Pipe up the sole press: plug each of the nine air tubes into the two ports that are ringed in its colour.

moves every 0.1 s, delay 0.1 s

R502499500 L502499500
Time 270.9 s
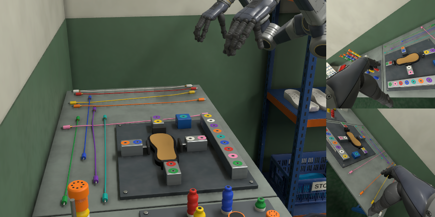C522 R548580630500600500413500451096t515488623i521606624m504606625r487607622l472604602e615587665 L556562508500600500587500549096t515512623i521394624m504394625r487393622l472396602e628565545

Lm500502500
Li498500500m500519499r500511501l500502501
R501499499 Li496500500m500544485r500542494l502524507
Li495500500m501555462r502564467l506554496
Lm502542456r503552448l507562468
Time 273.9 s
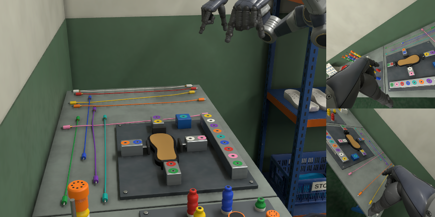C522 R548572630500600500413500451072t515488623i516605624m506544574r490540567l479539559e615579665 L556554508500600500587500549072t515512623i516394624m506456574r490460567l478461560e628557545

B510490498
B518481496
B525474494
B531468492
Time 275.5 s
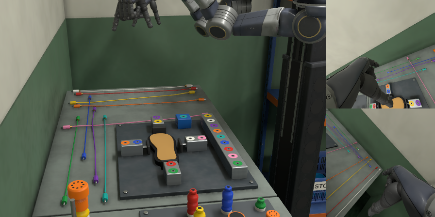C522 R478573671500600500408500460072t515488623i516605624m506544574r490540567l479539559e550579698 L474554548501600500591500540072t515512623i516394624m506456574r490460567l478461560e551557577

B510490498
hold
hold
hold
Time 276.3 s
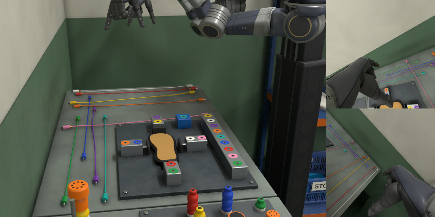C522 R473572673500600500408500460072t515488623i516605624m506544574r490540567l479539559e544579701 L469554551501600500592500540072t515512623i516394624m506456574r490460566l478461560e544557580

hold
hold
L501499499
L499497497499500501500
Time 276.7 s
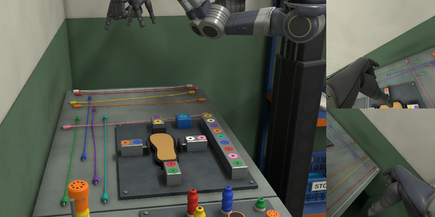C522 R474572673500600500408500460072t515488623i516605624m506544574r490540567l479539559e544579701 L469554550500600500592500540072t515512623i516394624m506456574r490460566l478461560e544557580

L497493494498499503500e497502495
L495489491497499505500e493504489
L494487487495499506500e492505487
L492484485494499507500e492504486
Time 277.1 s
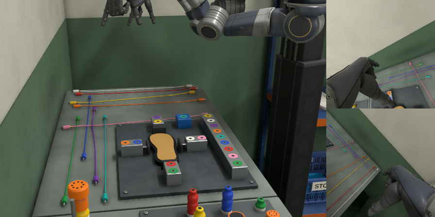C522 R474572673500600500408500460072t515488623i516605624m506544574r490540567l479539559e544579701 L467551547495600496591506541072t515512623i516394624m506456574r490460566l478461560e542557577

L490482484493499508500e490506481
L489480483492498509500e489506478
L489480481491499509500e489507475
L489481481489499508500e489507472
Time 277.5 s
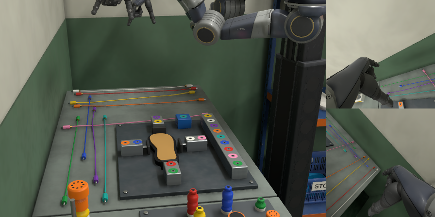C522 R474572673500600500408500460072t515488623i516605624m506544574r490540567l479539559e544579701 L461543540484597484589522541072t515512623i516394624m506456574r490460566l478461560e538560570

L488483482488500508500e489508468
L487486482487500507500e490508464
L487490482486501506500e492508464
L486497483486501505500e494509462
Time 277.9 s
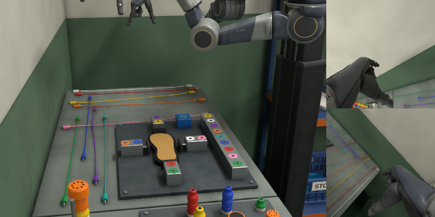C522 R474572673500600500408500460072t515488623i516605624m506544574r490540567l479539559e544579701 L454535530473589463585540534072t515512623i516394624m506456574r490460566l478461560e533564552

L486503483486501503500e496509460
L486511481486502500500e498507460
L486518480487502498500e501507459
L487525478488502497500e503507459
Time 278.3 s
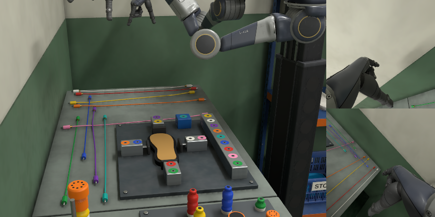C522 R474572673500600500408500460072t515488623i516605624m506544574r490540567l479539559e544579701 L448538523472580447585546524072t515512623i516394624m506456574r490460566l478461560e533567538

L489533475489501495500e506507460
L491538472489501493500e508505461
L494543469491501492500e509505464
L498547467493500491500e511505466
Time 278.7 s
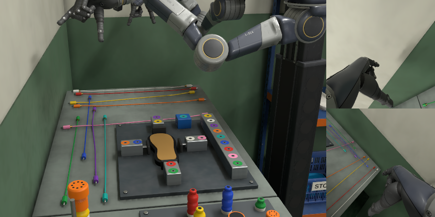C522 R474572673500600500408500460072t515488623i516605624m506544574r490540567l479539559e544579701 L443553511478572434590541515072t515512623i516394624m506456574r490460566l478461560e535569521

L501548466494499490500e512503469
L505549465495499490500e512504472
L508547466496499490500e513504475
L511545467497498491500e512503478
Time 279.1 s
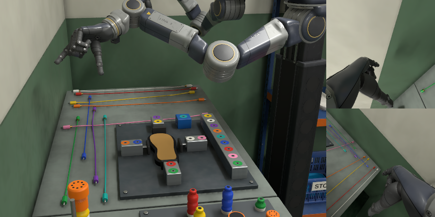C522 R474572673500600500408500460072t515488623i516605624m506544574r490540567l479539559e544579701 L444575496490568428595528513072t515512623i516394624m506456574r490460566l478461560e541572507

L513542469498498491500e511502481
L513537472499498492500e510502484
L513530475500498493500e509501487
L512525480500498495500e507501490
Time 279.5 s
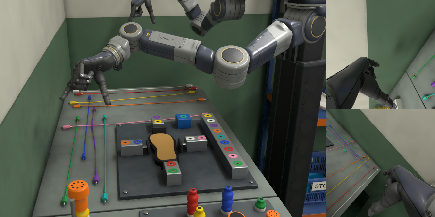C522 R474572673500600500408500460072t515488623i516605624m506544574r490540567l479539559e544579701 L449593483501567426597516516072t515512623i516394624m506456574r490460566l478461560e547573498

L510519485500499496500e504500493
L508513490500499497500e503501496
L505506494e500500499
hold
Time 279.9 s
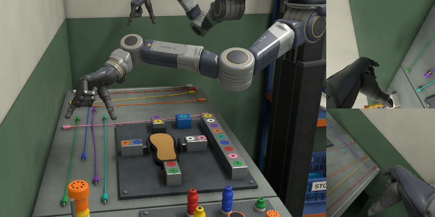C522 R474572673500600500408500460072t515488623i516605624m506544574r490540567l479539559e544579701 L453601477507567426598510518072t515512623i516394624m506456574r490460566l478461560e550574494

hold
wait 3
L502498500
L503498499
hold
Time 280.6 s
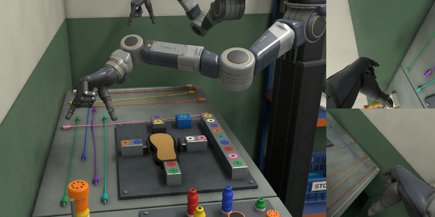C522 R474572673500600500408500460072t515488623i516605624m506544574r490540567l479539559e544579701 L453600477506567426598510518072t515512623i516394624m506456574r490460566l478461560e550574493

hold
hold
R497503491506503503500t500506502i500494502 Lt500494502i500506502
R492506482512506506500t500512501i500489501 Lt500488501i500511501
R488508473515507508500i500488501 Li500512501
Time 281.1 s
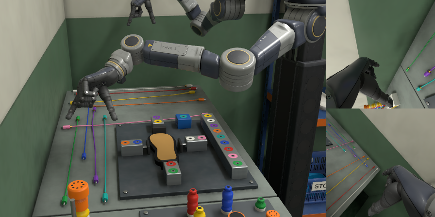C522 R473573672499600503408500462070t515489623i516604624m506544574r490540567l479539559e544579701 L453600477506567426598510518070t515511623i516396624m506456574r490460566l478461560e550574493

R485511468515506507500t500511500i500489500 L501500499t500489500i500511500
R481513463515506507500t500511500i500489500 L501500500t500489500i500512500
R479515460515507507500t500513500i500488500 L501500500t500487500i500512500
R478516459514506506500t500512500i500489500e460487485 L501501500t500488500i500512500
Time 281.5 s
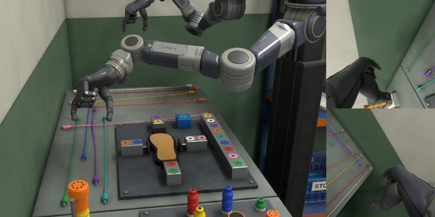C522 R465578659489596526404497471047t515504624i516589626m506544574r490540567l479539559e536578698 L453600477506567426598510518047t515496625i516412626m506456574r490460566l478461560e550574493

R477517458514506506500t500511500i500488500e457486481 L502502500t500489500i500512500
R477518458513506506500t500510500i500488500 L502502500t500490500i500512500
R477518458512505505500t500509500i500489500 L502502499t500491500i500507500
R478518459512505504500t500509500i500495500 L501503499t500491500i500505500
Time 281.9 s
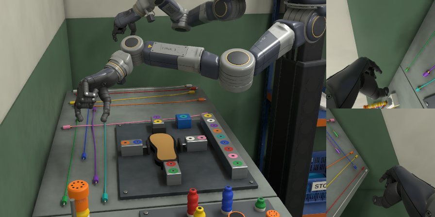C522 R455586641485587546402494479026t515518625i516573626m506544574r490540567l479539559e517573689 L453601477506567426598510518025t515482625i516427626m506456574r490460566l478461560e550574493

R478519460512505504500t500503499i500494499r500500499 L501504500t500496499i500507499r500500499l501500499
R477521460511504503500t502520494i503478493m500500498r500500497l500500498e466495453 L502505500t502480494i503525492m500500498r500500497l501500498
R478523460510504503500t500504499i500495499m501500500r500500499l500501500e471496451 L502507500t500495499i500505499m499500500r500500499l501500500
R479525462509504503500t501516496i501486496m500500498r500500498l500500499 L502510500t501482495i502514495m500500498r500500498l500500498
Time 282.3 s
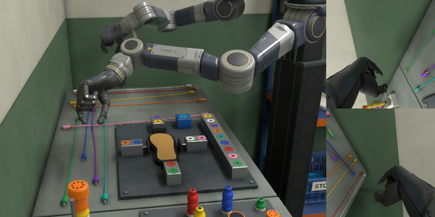C522 R445594624484577562401492485010t516528623i516562624m506543574r490540566l479539559e501570670 L453603477506567426598510518009t516472623i516439624m506457574r490460565l479461559e550575494

R480527464508503502500t499492503i498512504m500500501r500500501l500500501 L501513500t499508503i498486504m500500501r500500501l500500501
R481531466506502502500 L501518500m500500501
R483535470504501501500i498512503 L502522500t499512503
R487540477 L502530500r500500501
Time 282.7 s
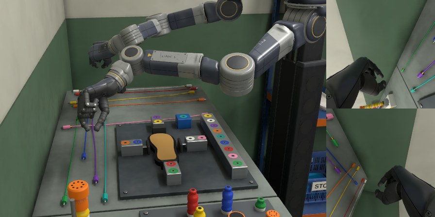C522 R434608606486567573401490490009t515529624i516564626m506544574r490540566l478539559e493574644 L453611477506567426598510518009t515470624i516436625m506456574r490460565l479461559e551579495

R491543483e502515475 L502535500
R495545490e504516481 L501540501
R498545495e506517485 L501542501
R500542498 L501540501
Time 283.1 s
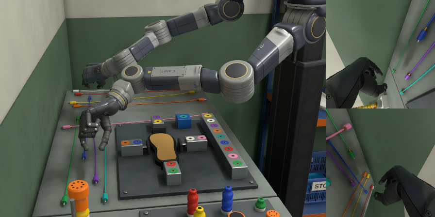C522 R431624600486566574401490490013t515527624i515566626m506544574r490540566l478539559e494579637 L453625477507567426598510518013t515473624i515433625m506456574r490460566l479461560e551584498

R501535500 L502534500
R501520501 L502520500
hold
hold
